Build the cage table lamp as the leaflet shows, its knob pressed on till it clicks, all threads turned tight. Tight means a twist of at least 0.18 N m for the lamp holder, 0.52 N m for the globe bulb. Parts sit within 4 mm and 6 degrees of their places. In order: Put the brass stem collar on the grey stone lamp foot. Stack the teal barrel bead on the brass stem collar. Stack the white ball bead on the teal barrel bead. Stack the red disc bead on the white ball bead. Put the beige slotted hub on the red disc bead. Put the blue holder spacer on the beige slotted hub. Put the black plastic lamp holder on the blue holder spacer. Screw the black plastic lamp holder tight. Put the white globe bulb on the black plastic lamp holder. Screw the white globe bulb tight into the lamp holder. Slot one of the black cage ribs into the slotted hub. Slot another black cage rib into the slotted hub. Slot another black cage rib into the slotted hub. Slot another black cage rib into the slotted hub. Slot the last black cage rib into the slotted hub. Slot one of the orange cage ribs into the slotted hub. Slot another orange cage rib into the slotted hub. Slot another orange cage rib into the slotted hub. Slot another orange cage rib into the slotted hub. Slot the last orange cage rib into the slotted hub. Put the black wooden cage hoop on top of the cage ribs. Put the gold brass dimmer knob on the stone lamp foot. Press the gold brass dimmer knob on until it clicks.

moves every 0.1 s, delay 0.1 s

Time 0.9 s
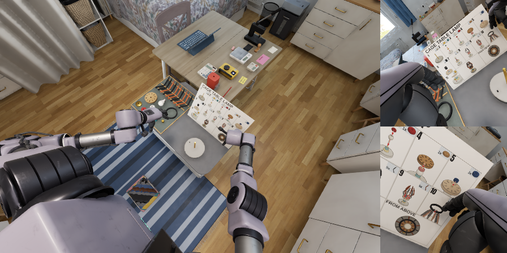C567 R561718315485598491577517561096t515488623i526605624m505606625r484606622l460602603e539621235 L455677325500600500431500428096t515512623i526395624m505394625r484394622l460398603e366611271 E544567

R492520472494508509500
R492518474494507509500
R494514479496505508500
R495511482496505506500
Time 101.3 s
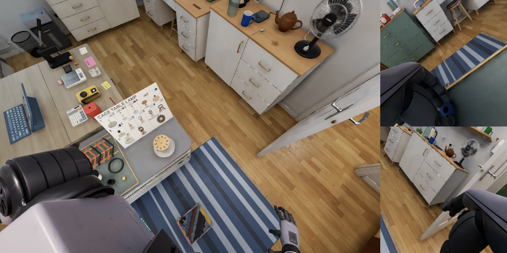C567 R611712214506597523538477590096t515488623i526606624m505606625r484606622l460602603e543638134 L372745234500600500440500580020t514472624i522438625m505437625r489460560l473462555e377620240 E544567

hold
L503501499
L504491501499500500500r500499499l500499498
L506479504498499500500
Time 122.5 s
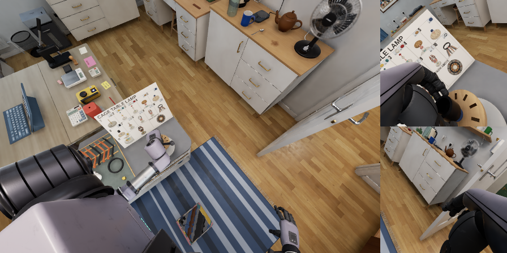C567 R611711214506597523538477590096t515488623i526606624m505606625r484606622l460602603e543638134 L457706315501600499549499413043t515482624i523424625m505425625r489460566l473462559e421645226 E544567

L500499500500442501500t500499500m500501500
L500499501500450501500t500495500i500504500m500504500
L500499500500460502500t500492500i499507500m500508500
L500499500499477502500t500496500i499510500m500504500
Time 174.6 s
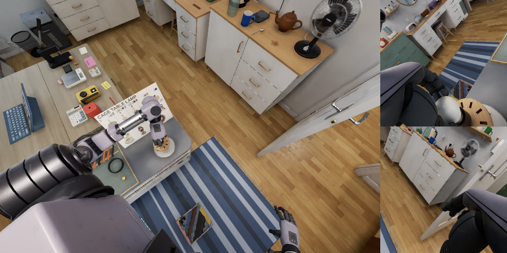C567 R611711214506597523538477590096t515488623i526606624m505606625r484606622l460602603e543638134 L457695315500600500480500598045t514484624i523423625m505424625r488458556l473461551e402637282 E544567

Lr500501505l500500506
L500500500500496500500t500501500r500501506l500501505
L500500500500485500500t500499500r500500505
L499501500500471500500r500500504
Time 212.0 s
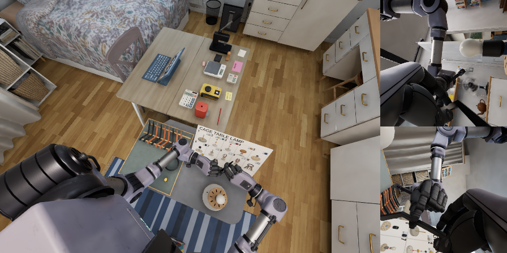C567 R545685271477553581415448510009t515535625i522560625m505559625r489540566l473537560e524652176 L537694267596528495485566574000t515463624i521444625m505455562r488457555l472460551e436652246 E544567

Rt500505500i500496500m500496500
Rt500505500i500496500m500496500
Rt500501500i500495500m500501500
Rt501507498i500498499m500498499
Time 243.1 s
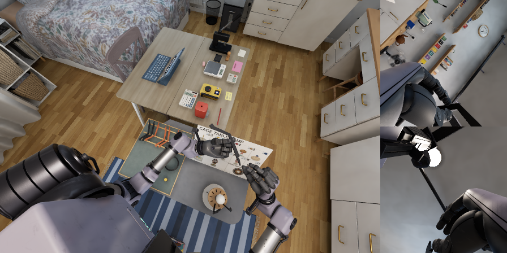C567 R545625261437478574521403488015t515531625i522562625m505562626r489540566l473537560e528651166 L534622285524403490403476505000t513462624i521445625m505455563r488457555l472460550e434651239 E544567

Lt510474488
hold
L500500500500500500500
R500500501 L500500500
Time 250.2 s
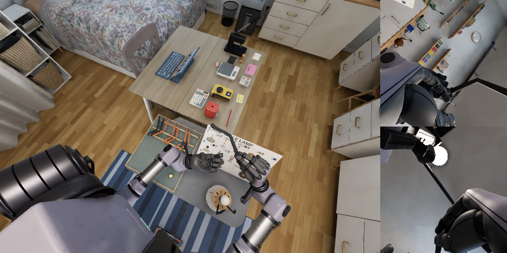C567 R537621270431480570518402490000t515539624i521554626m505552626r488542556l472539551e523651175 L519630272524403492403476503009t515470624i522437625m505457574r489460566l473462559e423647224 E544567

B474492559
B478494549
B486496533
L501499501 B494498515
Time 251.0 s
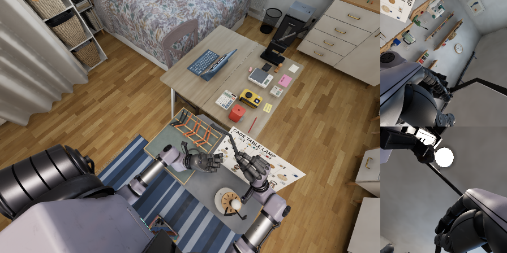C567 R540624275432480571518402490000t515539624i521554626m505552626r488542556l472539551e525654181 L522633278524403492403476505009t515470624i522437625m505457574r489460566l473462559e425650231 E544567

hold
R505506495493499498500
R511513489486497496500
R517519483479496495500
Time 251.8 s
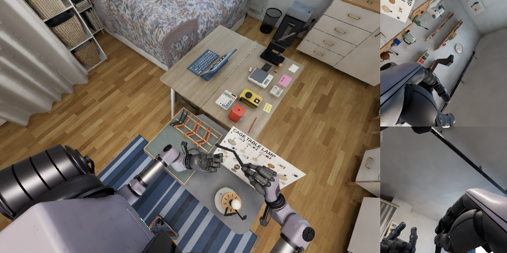C567 R550638266428520566506406535000t515539624i521553626m505552626r488542556l472540551e538651164 L522633278524403492403476505009t515470624i522437625m505457574r489460566l473462559e425650231 E544567

R523529477469501490500
R522529478470502488500
R522530478470503487500
R522530478471504486500
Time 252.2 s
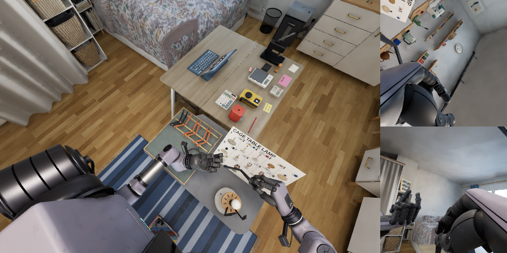C567 R560652255436558549494431573000t515539624i521553626m505552625r488543556l472540550e548644150 L522633278524403492403476505009t515470624i522437625m505457574r489460566l473462559e425650231 E544567

R522531477471505484500
R521530478473505482500
R520530478474505482500
R519528480476504482500
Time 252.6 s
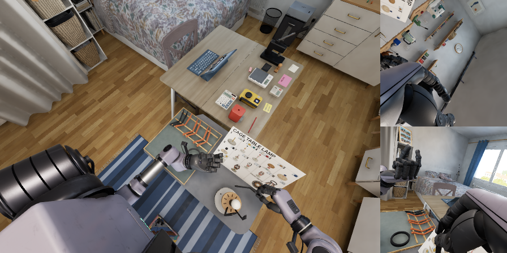C567 R571667245456587523488469594000t515539624i521553626m505552625r488543556l472540550e550642146 L522633278524403492403476505009t515470624i522437625m505457574r489460566l473462559e425650231 E544567

R516525482479503484500
R511518487485502487500
R507513491489501491500
R504507495494500495500
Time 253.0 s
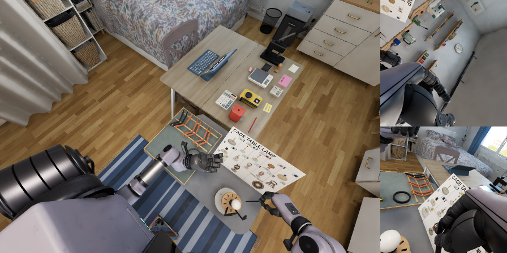C567 R578676237476597500489498599000t515539624i521553626m505552625r488543556l472540550e544647152 L522633278524403492403476504009t515470624i522437625m505457574r489460566l473462559e425650231 E544567

hold
R500501500499499499500
hold
hold
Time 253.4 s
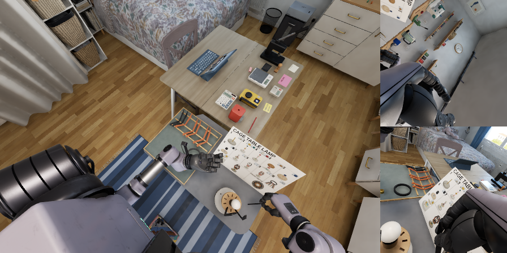C567 R579678236479598496489502599000t515539624i521553626m505552625r488543556l472540550e542648155 L522633278524403492403476504009t515470624i522437625m505457574r489460566l473462559e425650231 E544567

R493500499502499500500
R485501498504499499500
R479501497505499499500
R477502497505498499500
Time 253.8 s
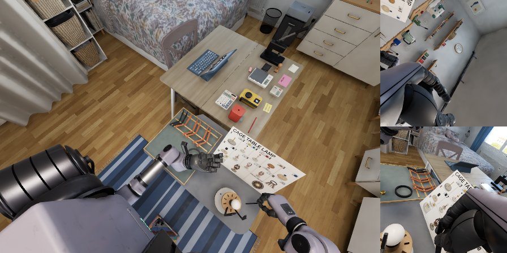C567 R575678235480598499488498599000t515539624i521553626m505552625r488543556l472540550e539648153 L522633278524403492403476505009t515470624i522437625m505457574r489460566l473462559e425650231 E544567

R479503497505498499500
R481505498504499499500
R488507498
R495507500501499500500
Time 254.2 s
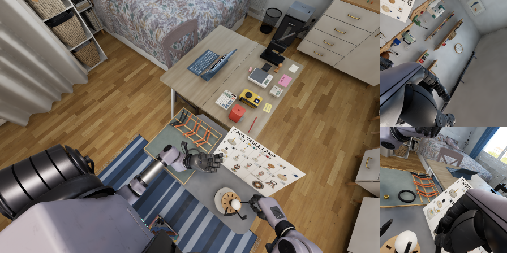C567 R566680234481598505486492599000t515539624i521553626m505552625r488543556l472540550e530649149 L522633278524403492403476505009t515470624i522437625m505457574r489460566l473462559e425650231 E544567

hold
R500501500
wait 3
R500501500
R501501499
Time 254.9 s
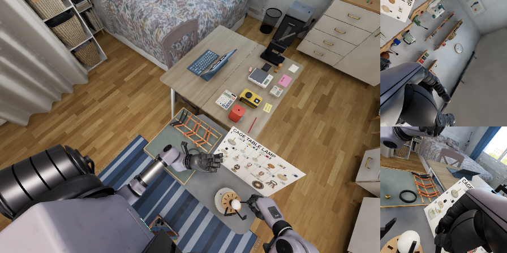C567 R566681234482598505485492599000t515539624i521553626m505552625r488543556l472540550e528649149 L522633278524403492403476504009t515470624i522437625m505457574r489460566l473462559e425650231 E544567

R501502499
R500503500
R499504500
R500504500m500488493
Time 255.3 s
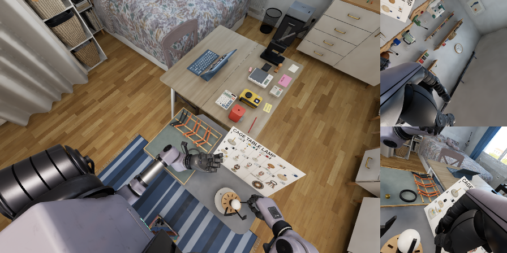C567 R566682234481598505485492599000t515539624i521553626m505552625r488543556l472540550e528649148 L522633278524403492403476504009t515470624i522437625m505457574r489460566l473462559e425650231 E544567

R501504500
R500505500
R500506500
R500506500
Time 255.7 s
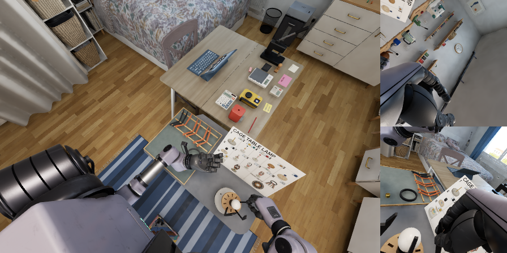C567 R566684234481598505485492599000t515539624i521553626m505553625r488543556l472540550e527649149 L522633278524403492403476504009t515470624i522437625m505457574r489460566l473462559e425650231 E544567

hold
R500501500
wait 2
Rt502518493i499489495m500492496
Rt500504499i500497499m500498499
Rt500499500i500501500m500501500
hold
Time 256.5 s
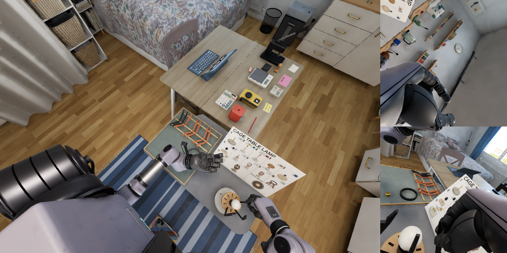C567 R566685234482598505485492599001t515538624i521554626m505554626r488543556l472540550e527649149 L522633278524403492403476504009t515470624i522437625m505457574r489460566l473462559e425650231 E544567

Rt500500499i500501500m500501500
Rt500500499
Rt500497500i500503500m500504500
Rt500494500i501506499m500507499r500499504l500499503
Rt500495500i500505499m500505499r500498506l500499504
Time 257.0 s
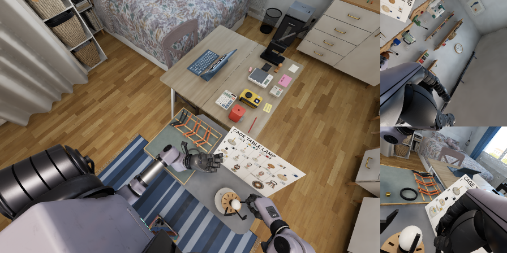C567 R566686234481598505485492599006t515536624i521557626m505557626r488543556l472540550e527649149 L522633278524403492403476504009t515470624i522437625m505457574r489460566l473462559e425650231 E544567

Rt500498500i500503500r500497507l500499505
Rt500501500r500499505l500499505
Rr500499504l500499504
Rl500499504
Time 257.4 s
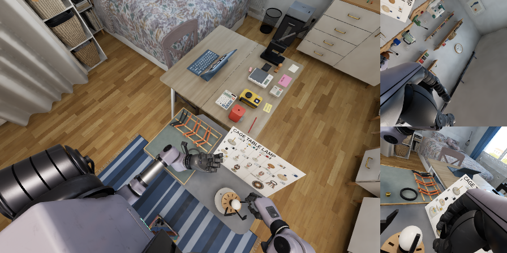C567 R566686234481598505485492599013t515533624i522561626m505561625r489540564l473538557e527649149 L522633278524403492403476504009t515470624i522437625m505457574r489460566l473462559e425650231 E544567

hold
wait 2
R501500500
R505498501
R509495501
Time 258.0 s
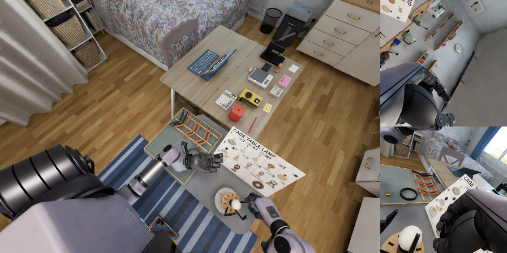C567 R566685234481598505485492599012t515533624i522561626m505561625r489540566l473538560e527649149 L522633278524403492403476504009t515470624i522437625m505457574r489460566l473462559e425650231 E544567

R511492501
R512488501
R513483501
R513481502
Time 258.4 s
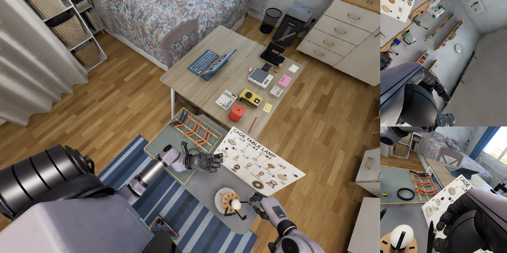C567 R571681235481598505485492599012t515533624i522561626m505561625r489540566l473538560e533648148 L522633278524403492403476504009t515470624i522437625m505457574r489460566l473462559e425650231 E544567

R511484501
R507490501
R504495500
hold
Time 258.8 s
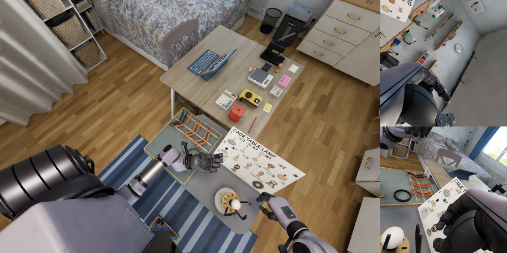C567 R575675235482598505485492599012t515533624i522561626m505561625r489540566l473538560e541646147 L522633278524403492403476505009t515470624i522437625m505457574r489460566l473462559e425650231 E544567

R500500500
hold
B501500498
B506501487
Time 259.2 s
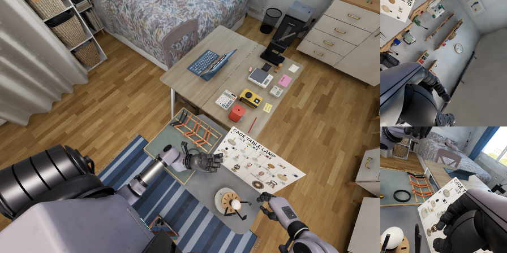C567 R575675235481598505485492599012t515533624i522561626m505561625r489540566l473538560e541645147 L522633278524403492403476505009t515470624i522437625m505457574r489460566l473462559e425650231 E544567

B513503471
B521505454
B527505442
B529505437
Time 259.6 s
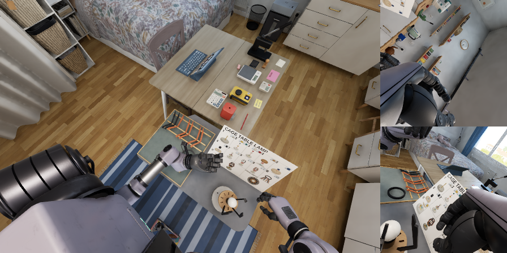C568 R581676232481598506486492599012t515533624i522561626m505561625r489540566l473538560e547646144 L528634275524403492403476505009t515470624i522437625m505457574r489460566l473462559e430651226 E544567

B528506437
B525505444
B520504456
B512503473
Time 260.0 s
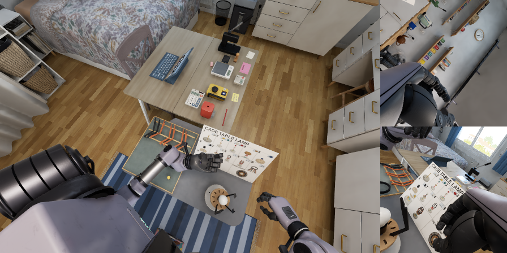C567 R579674231482598506489492599012t515533624i522561626m505561625r489540566l473538560e543644143 L527632275523403491403476508009t515470624i522437625m505457574r489460566l473462559e428649230 E544567

hold
hold
hold
hold
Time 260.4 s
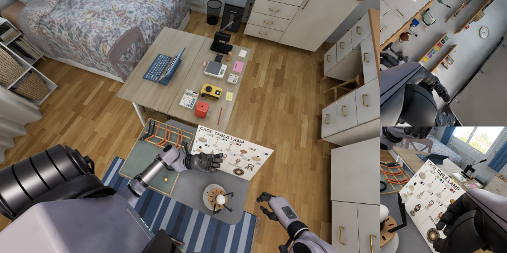C567 R573673230481598506486492599012t515533624i522561626m505561625r489540566l473538560e538643142 L520631273524403492403476506009t515470624i522437625m505457574r489460566l473462559e423648227 E544567

hold
hold
L493506505507498501500
L486513510515496502500t500499500
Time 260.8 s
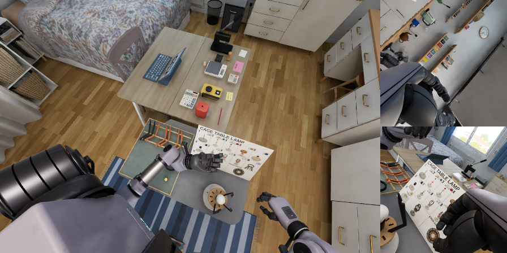C567 R573673230482598506486492599012t515533624i522561626m505561625r489540566l473538560e538643142 L520631273524403491403476505009t515470624i522437625m505457574r489460566l473462559e423648227 E544567

L477519516522494503500t501492498i500507498m500500499r500500499
L473523518526493503500t500499500i500500501m500500501r500501500
L470526520529493504500t500496499i500503499m500500499r500501500
L468527522531493504500t501488496i499511496m500500498r500500498l500500499
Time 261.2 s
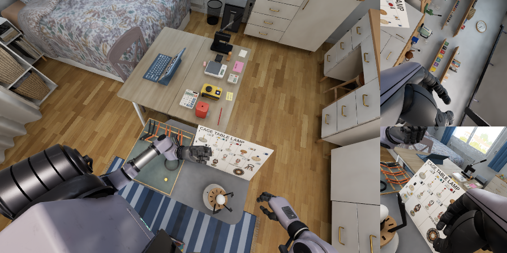C567 R573673230482598506486492599012t515533624i522561626m505561625r489540566l473538560e538643142 L510640279530413461405472487004t516467624i522440625m505457574r489460566l473462559e412649243 E544567

L467528522532493504500t500499500i500502499m500500499r500499500l500500501
L466528522532493504500t500493498i499507498m500500499r500499499l500500499
L466527521532494505500t499508503i501492503m500500502r500500502l500500501
L466527520532495505500
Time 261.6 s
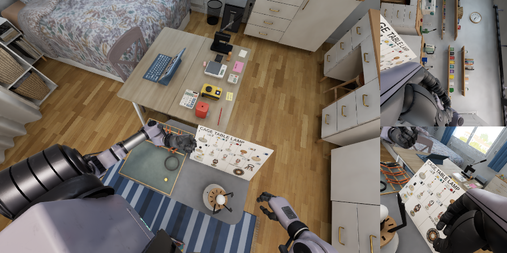C567 R573673230482598506486492599012t515533624i522561626m505561625r489540566l473538560e538643142 L496653287541443429409478465000t516460622i521446623m505457573r489460565l473462559e399643262 E544567

L466528520532495505500
L467527520532495505500
L466528520532496506500
L467527519532497506500t500501500
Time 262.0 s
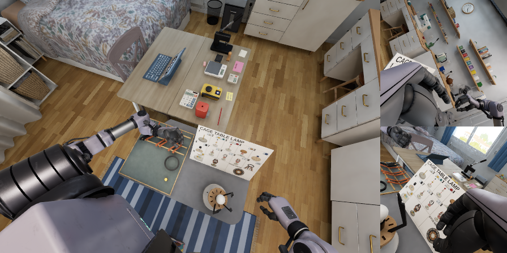C567 R573673230481598506486492599012t515533624i522561626m505561625r489540566l473538560e538643142 L482667296550486415413491451005t515467625i522439625m505457574r489460566l473462560e388634275 E544567

L468528518532497506500
L466529519533497506500
L467528518532497507500
L468529518532497507500
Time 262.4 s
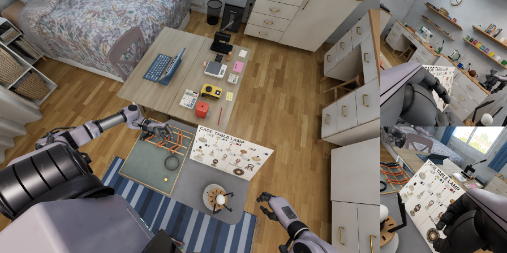C567 R573673230481598506486492599012t515533624i522561626m505561625r489540566l473538560e538643142 L467681304553531421416509447006t515468625i522439625m505457574r489460566l473462560e379623282 E544567

L469530517532498507500
L469531517532498508500
L469532517533498509500
L470532517533498509500
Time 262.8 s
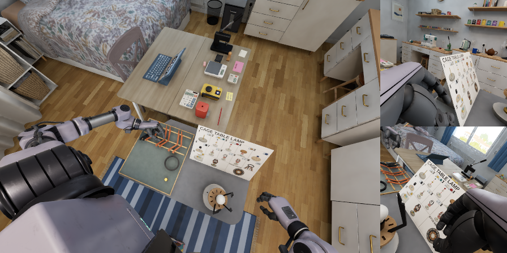C567 R573673230481598506486492599012t515533624i522561626m505561625r489540566l473538560e538643142 L453696313550569448416524452006t515468625i522439625m505456575r489460566l473462560e373615284 E544567

L472532516532498510500
L473534516532498511500
L474534516532498512500
L476535517531499512500
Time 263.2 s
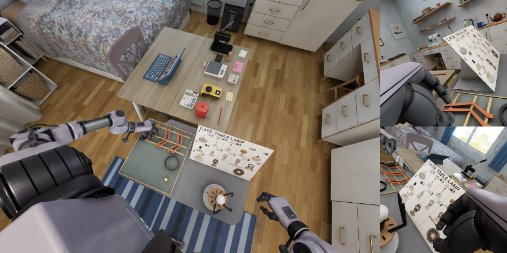C567 R573673230482598506486492599012t515533624i522561626m505561625r489540566l473538560e538643142 L441711322539591488413532463006t515468625i522439625m505457575r489460566l473462560e370613281 E544567

L479537517530499514500
L482538518530500515500
L485536517528500516500
L488534517524501515500
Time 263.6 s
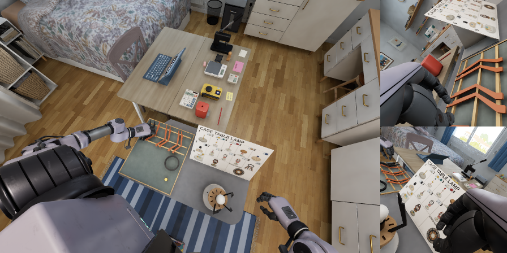C567 R573673230482598505486492599012t515533624i522561626m505561625r489540566l473538560e538643142 L432727331520593530407527476006t515468625i522439625m505457575r489460566l473462560e373621274 E544567

L493529515517501511500
L498522512510500506500
L499511506504500503500
L499504502
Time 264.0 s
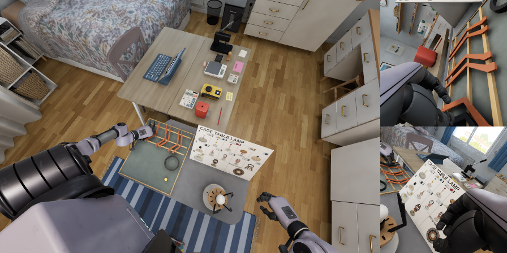C567 R573673230482598506486492599012t515533624i522561626m505561625r489540566l473538560e538643142 L429738338508587549404519481006t515468625i522439625m505457575r489460566l473462560e383631272 E544567

hold
L501500500
L501500500
L498504503500503500500
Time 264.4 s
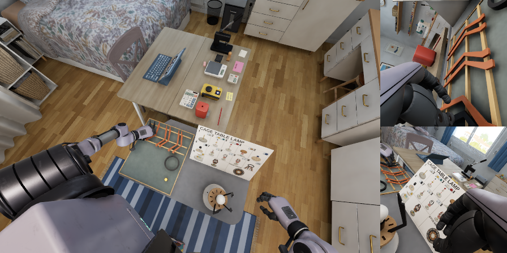C567 R573673230482598506486492599012t515533624i522561626m505561625r489540566l473538560e538643142 L428738338507587550404519482006t515468625i522439625m505457575r489460566l473462560e384632272 E544567

L496508506500506499500
L496511507500506499500
L497513507500505500500
L499513506
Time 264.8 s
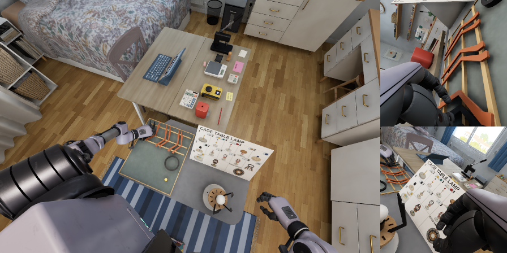C567 R573673230482598506486492599012t515533624i522561626m505561625r489540566l473538560e538643142 L427742340512586549403520489006t515468625i522439625m505457575r489460566l473462560e388634275 E544567

L501509506t500498500i500501500
L501505503t500494500i500504500
hold
L499500499t500495500i499505500
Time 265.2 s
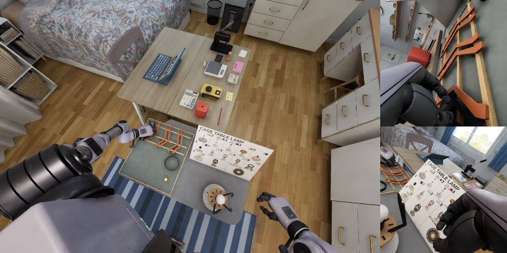C567 R573673230482598506486492599012t515533624i522561626m505561625r489540566l473538560e538643142 L428745342512586549402520490001t515465625i521441626m505457575r489460566l473462560e395637279 E544567

Lt500499500i500501500
Lt501494498i500506498m500500499r500500499l500500499
Lt501489496i499510496m500500497r500500497l500500497
Lt502487495i499513495
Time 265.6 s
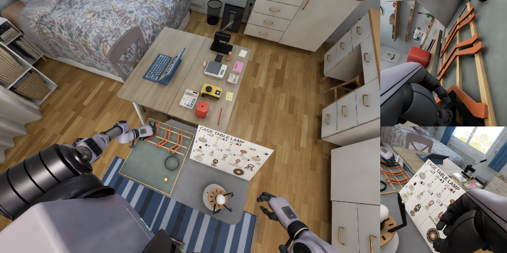C567 R573673230482598506486492599012t515533624i522561626m505561625r489540566l473538560e538643142 L427745342512586549402519490000t515463625i521442626m505456574r489460566l473462559e395637279 E544567

Li499512495m500500497r500500497
Lt503488496i499513495m500500497r500500497l500500498
Lm500500497r500500497l500500498
L501501500m500500497r500500497l500500498
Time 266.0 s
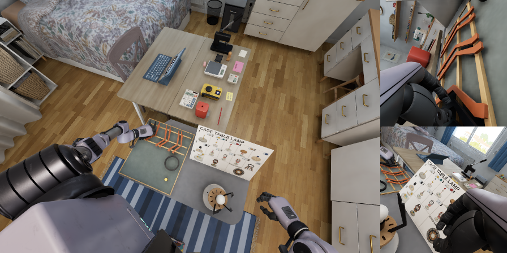C567 R573673230482598506486492599012t515533624i522561626m505561625r489540566l473538560e538643142 L427745342512586549402519490000t514462624i521443625m505456570r489460562l473462556e395637279 E544567

Lm500500497r500500497l500500498
L500500500
Lm500500497r500499497l500499498
hold
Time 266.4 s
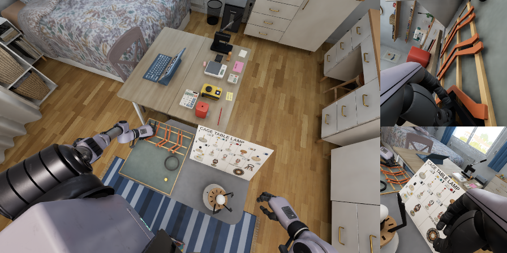C567 R573673230482598506486492599012t515533624i522561626m505561625r489540566l473538560e538643142 L427745342512586549402519490000t514462624i521443625m505456567r489460559l473462554e395637279 E544567

Lt504487496m500500497l500499498
R498500506500500504500t500499500i500501499m500501500 L500495501m500499498r500499499
R493501517500500511500 L500486500
R488503529501501519500i500501500 L502476499497501498500
